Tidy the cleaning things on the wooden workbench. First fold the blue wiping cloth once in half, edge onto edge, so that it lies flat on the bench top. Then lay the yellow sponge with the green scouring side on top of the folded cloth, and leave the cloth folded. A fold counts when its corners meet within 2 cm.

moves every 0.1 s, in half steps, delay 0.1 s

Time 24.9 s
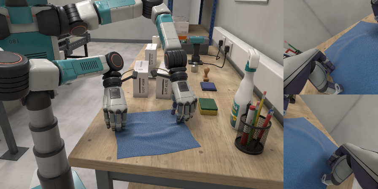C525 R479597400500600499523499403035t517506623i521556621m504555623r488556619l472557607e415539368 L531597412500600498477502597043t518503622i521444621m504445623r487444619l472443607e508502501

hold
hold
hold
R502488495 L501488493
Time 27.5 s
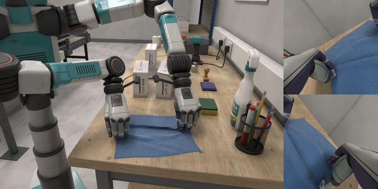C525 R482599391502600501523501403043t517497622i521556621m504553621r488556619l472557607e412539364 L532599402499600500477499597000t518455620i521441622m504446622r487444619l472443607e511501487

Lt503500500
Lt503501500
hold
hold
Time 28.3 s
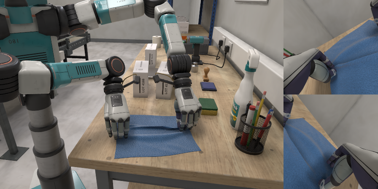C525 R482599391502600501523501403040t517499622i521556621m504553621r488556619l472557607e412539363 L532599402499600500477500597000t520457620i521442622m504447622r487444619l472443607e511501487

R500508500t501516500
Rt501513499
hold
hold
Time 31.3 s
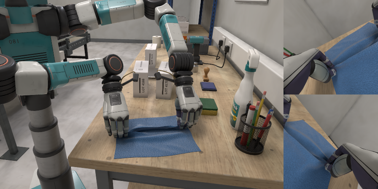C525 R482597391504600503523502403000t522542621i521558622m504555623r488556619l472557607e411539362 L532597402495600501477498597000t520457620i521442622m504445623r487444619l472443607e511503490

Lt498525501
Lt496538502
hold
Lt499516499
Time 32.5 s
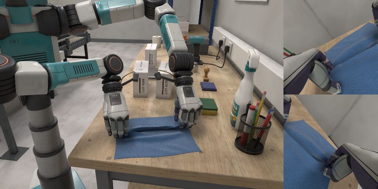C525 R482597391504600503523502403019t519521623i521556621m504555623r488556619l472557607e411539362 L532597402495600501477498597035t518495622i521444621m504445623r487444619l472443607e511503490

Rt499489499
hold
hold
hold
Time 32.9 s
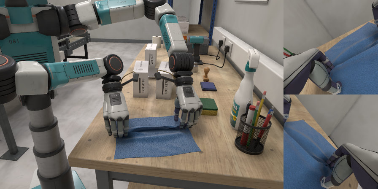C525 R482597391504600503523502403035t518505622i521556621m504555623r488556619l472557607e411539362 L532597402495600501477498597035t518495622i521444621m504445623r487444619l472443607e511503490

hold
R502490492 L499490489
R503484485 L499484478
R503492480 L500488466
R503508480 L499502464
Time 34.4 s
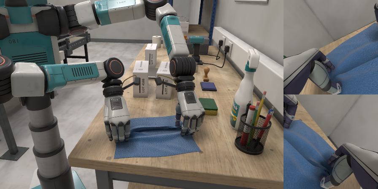C525 R483599387504600503523502403035t518505622i521556621m504553621r488556619l472557607e410539361 L532599394496600500477499597035t518496622i521444621m504447622r487444619l472443607e512503481

Lt504461497
Lt504465497
L499510503t502476498
hold
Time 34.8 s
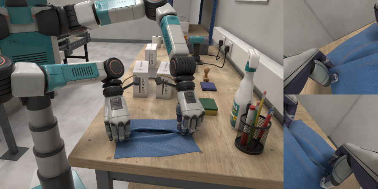C525 R483599387504600503523502403035t518505622i521556621m504553621r488556619l472557607e410539361 L532599394496600500477499597004t521464621i521444621m504446622r487444619l472443607e512503481

hold
hold
Lt500497499
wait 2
Rt501514500
Rt503530499
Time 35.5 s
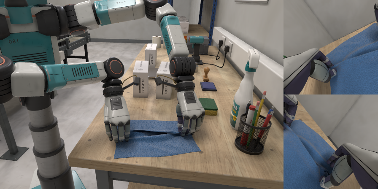C525 R483599387504600503523502403034t518505622i521556621m504553621r488556619l472557607e410539361 L532599394496600500477499597000t521458621i521442622m504446622r487444619l472443607e512503481

Rt504539497
hold
Rt502516498
hold
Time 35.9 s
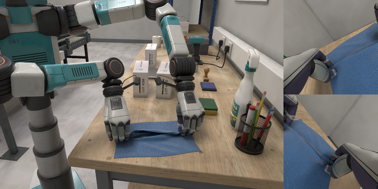C525 R483599387504600503523502403000t521541621i521557621m504552621r488556619l472557607e410539361 L532599394496600500477499597000t521458621i521442622m504447622r487444619l472443607e512503481

hold
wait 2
R501490502496508505500t500503499 L497490504500508496500
R504470503491514509500 L496470505500514491500
R504456503492512507500 L496456502498510492500
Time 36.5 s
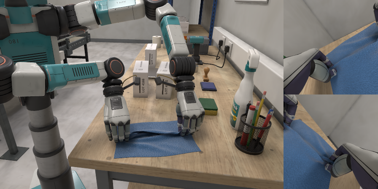C525 R483597386502600501519501402000t521542621i521557622m504555622r488556619l472557607e413537363 L532597394498600500481500598000t521458621i521442622m504445622r487444619l472443607e511502483

R498454505 L495454503496504497500
R498460501497500499500 L496458500
R501466497 L501466497
R500480500 L499480498
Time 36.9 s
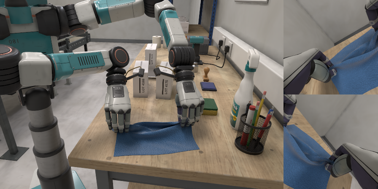C525 R483589387500600498516498401000t521542621i521557622m504555623r488556619l472557607e414533364 L531589395500600498484502599000t521458621i521442622m504445623r487444619l472443607e510500487

R497492499
hold
hold
L502500504
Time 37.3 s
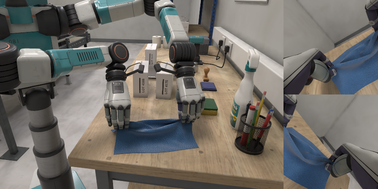C525 R483587387500600497516497401000t521542621i521557622m504555623r488556619l472557607e414532363 L531586395500600499484501599000t521458621i521442622m504445623r487444619l472443607e510499488

R499500503
R500500504
R499500503 L497500499
hold
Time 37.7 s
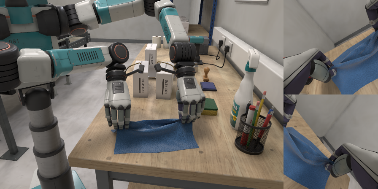C525 R483587387500600497516497401000t521542621i521557622m504555623r488556619l472557607e414532363 L532587395500600499484501599000t521458621i521442622m504445623r487444619l472443607e510499488

hold
hold
R496496500 L503496501
R493494499 L507492501
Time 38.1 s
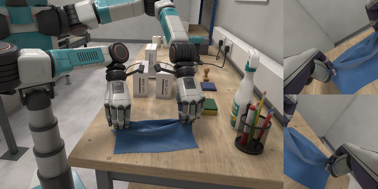C525 R483587387500600497516497401000t521542621i521557622m504555623r488556619l472557607e414532363 L532587395500600499484501599000t521458621i521442622m504445623r487444619l472443607e510499488

R491492500 L508492502
R493492499 L508492502
hold
R497498499
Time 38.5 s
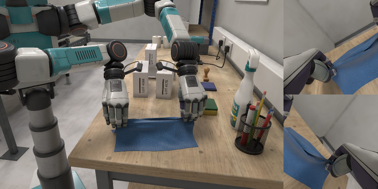C525 R482585387500600497516497401000t521542621i521557622m504555623r488556619l472557607e413531362 L533585395500600498484502599000t521458621i521442622m504445623r487444619l472443607e510500489

hold
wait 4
R499498498
hold
hold
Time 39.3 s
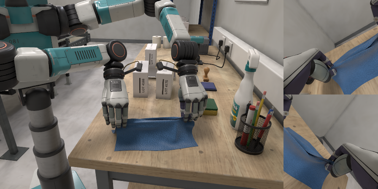C525 R482585387500600497516497401000t521542621i521557622m504555623r488556619l472557607e413531362 L533585395500600499484501599000t521458621i521442622m504445623r487444619l472443607e510500489

hold
R506482494497496499500e499496498 L510482506499494498500
R515462490495488498500 L520462512497488499500
R524448485495484498500 L525448516497484499500
R532444483495480498500 L527446520497480499500
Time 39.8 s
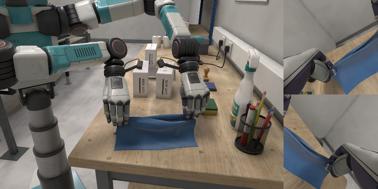C525 R484580385501600495522495403000t522542621i521557622m504555623r488556619l472557607e413527361 L536580397501600497478503598000t522458621i521442622m504445623r487444619l472443607e509497493

R535450481495478498500 L524448519497478499500
R535456481494478497500 L520456521497478499500
R536468478495478498500 L520468519497476499500e489478517
R536478478496476497500 L520478519499476498500e489476513
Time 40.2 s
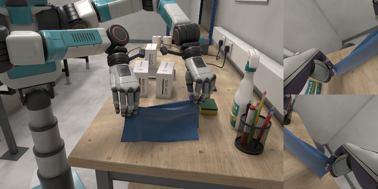C525 R492570381503600491537490407000t522542621i521557622m504555623r488556619l472557607e413520360 L541570401502600495463505593000t521458621i521442622m504445623r487444619l472443607e507493498

R534486479498474496500 L515484519499476498500
R534490479499474498500 L513492520500476500500
R535494481499476498500 L511494519500474500500
R534496479499476498500 L510496518500474500500
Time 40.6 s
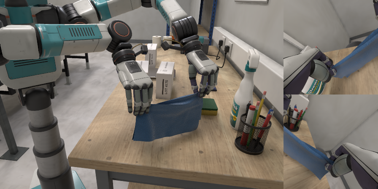C525 R499567376505599491552489415000t522542621i521557622m504555623r488556619l472557607e412518359 L545567404503600495448506585000t521458621i521442622m504445623r487444619l472443607e505491500

R534496479499476498500 L507496517500476500500
R535496481499474498500 L506496515500476500500
R537496484499474498500 L507496517500474500500
R539496483499476498500 L507496517499474498500
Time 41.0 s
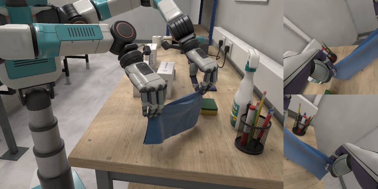C525 R508567372508599491568488428000t522542621i521557622m504555623r488556619l472557607e411517358 L547567408504600495431506572000t521458621i521442622m504445623r487444619l472443607e504491502

R539494483499476498500 L504496516499476498500
R539494483499474498500 L503496514502476499500
R540496485498474496500 L504496511502476499500
R541496487498476496500 L504496511500476500500
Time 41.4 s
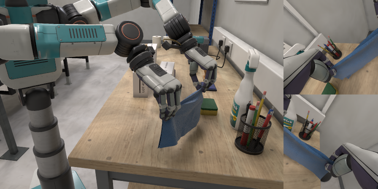C525 R517566368510599492581487442000t522542621i521557622m504555623r488556619l472557607e413518360 L548566412506600496419507558000t521458621i521442622m504445623r487444619l472443607e504491503

R537496489499480498500 L503496510500478500500
R530496493499484498500 L502496508500482500500
R516498496502490499500
R504500498502496499500 L498498501500498500500
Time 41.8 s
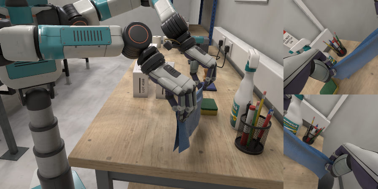C525 R524565366512599493587486454000t522542621i521557622m504555623r488556619l472557607e415518362 L549565414506600497412507546000t521458621i521442622m504445623r487444619l472443607e504490502

hold
hold
hold
hold
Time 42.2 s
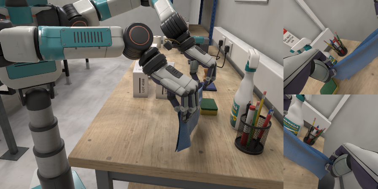C525 R524565366513599494588486455000t522542621i521557622m504555623r488556619l472557607e415519363 L549565414506600497411507545000t521458621i521442622m504445623r487444619l472443607e504490502

hold
R498498501
hold
hold
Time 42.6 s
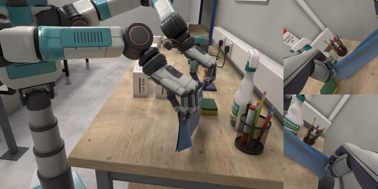C525 R524565366513599494588486455000t522542621i521557622m504555623r488556619l472557607e415519362 L549565414506600497411507545000t521458621i521442622m504445623r487444619l472443607e504490502

hold
hold
hold
hold
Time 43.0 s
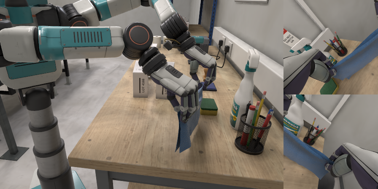C525 R524565366513599494588486455000t522542621i521557622m504555623r488556619l472557607e415519362 L549565414506600497411507545000t521458621i521442622m504445623r487444619l472443607e504490502

hold
hold
hold
hold
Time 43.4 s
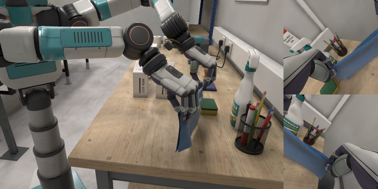C525 R525565366513599494588486455000t522542621i521557622m504555623r488556619l472557607e415519362 L549565414506600497411507545000t521458621i521442622m504445623r487444619l472443607e504490502

R500498500 L500498500
R498500496 L501500497
L499498498
L497498499
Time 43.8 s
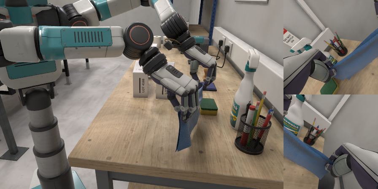C525 R524565366513599494588486455000t522542621i521557622m504555623r488556619l472557607e415519362 L549565414506600497411507545000t521458621i521442622m504445623r487444619l472443607e504490502

R500498500
hold
hold
R499498503 L499498503
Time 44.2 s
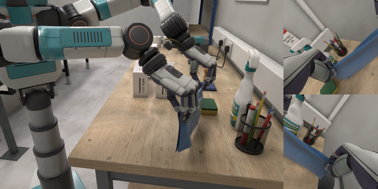C525 R524565366513599494588486455000t522542621i521557622m504555623r488556619l472557607e415519362 L549565413506600497411507546000t521458621i521442622m504445623r487444619l472443607e504490502

hold
hold
hold
hold
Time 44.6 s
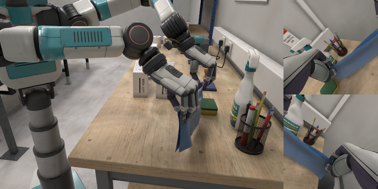C525 R524565366513599494588486455000t522542621i521557622m504555623r488556619l472557607e415519362 L549565414506600497411507545000t521458621i521442622m504445623r487444619l472443607e504490502

hold
hold
hold
hold
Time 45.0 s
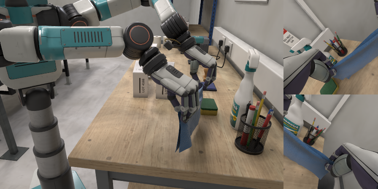C525 R525565366513599494588486455000t522542621i521557622m504555623r488556619l472557607e415519362 L549565413506600497411507545000t521458621i521442622m504445623r487444619l472443607e504490502

hold
hold
L501500502
hold
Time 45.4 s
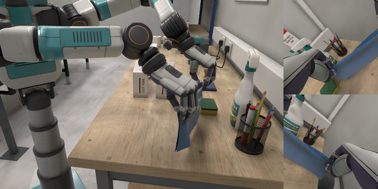C525 R524565366513599494588486455000t522542621i521557622m504555623r488556619l472557607e415519362 L549565413506600497411507546000t521458621i521442622m504445623r487444619l472443607e504490502

hold
hold
hold
L497498499
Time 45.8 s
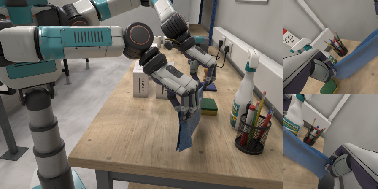C525 R525565366513599494588486455000t522542621i521557622m504555623r488556619l472557607e415519363 L549565414506600497411507545000t521458621i521442622m504445623r487444619l472443607e504490502

hold
hold
hold
hold
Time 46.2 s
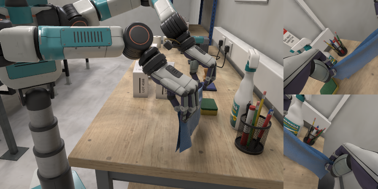C525 R524565366513599494588486455000t522542621i521557622m504555623r488556619l472557607e415519363 L549565414506600497411507545000t521458621i521442622m504445623r487444619l472443607e504490502

hold
hold
hold
hold
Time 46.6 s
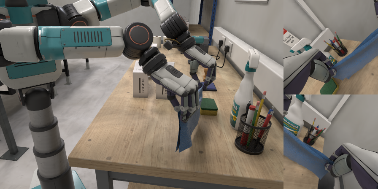C525 R524565366513599494588486455000t522542621i521557622m504555623r488556619l472557607e415519362 L549565414506600497411507545000t521458621i521442622m504445623r487444619l472443607e504490502

hold
hold
hold
L499498503
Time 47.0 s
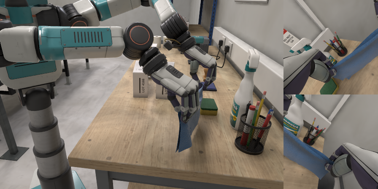C525 R525565366513599494588486455000t522542621i521557622m504555623r488556619l472557607e415519363 L549565414506600497411507545000t521458621i521442622m504445623r487444619l472443607e504490502

hold
hold
hold
hold
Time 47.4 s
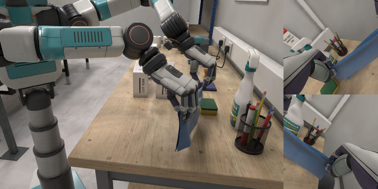C525 R524565366513599494588486455000t522542621i521557622m504555623r488556619l472557607e415519362 L549565414506600497411507545000t521458621i521442622m504445623r487444619l472443607e504490502

hold
L499500498
hold
L498498501
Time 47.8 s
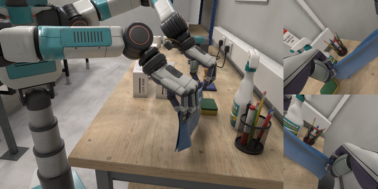C525 R524565366513599494588486455000t522542621i521557622m504555623r488556619l472557607e415519362 L549565414506600497411507545000t521458621i521442622m504445623r487444619l472443607e504490502

hold
hold
hold
hold
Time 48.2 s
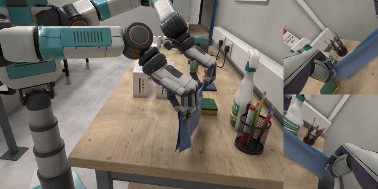C525 R524565366513599494588486455000t522542621i521557622m504555623r488556619l472557607e415519362 L549565414506600497411507545000t521458621i521442622m504445623r487444619l472443607e504490502

hold
hold
hold
hold
